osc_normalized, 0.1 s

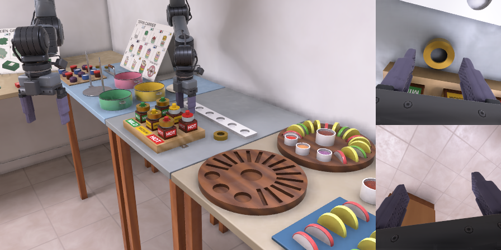R 546 -275 195, 5 0 -100, 50 87 2, 94. L 263 200 47, 0 0 -100, 95 32 0, 66. Base. Camera 1512 -165 573, -87 26 -42, 30 95 -3

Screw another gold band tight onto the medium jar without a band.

[0.000, 0.000, 0.000, 0.000, 0.000, 0.000, -1.00, 0.000, 0.002, -0.040, 0.000, 0.000, 0.000, -0.39, 0.000, 0.000, 0.000]
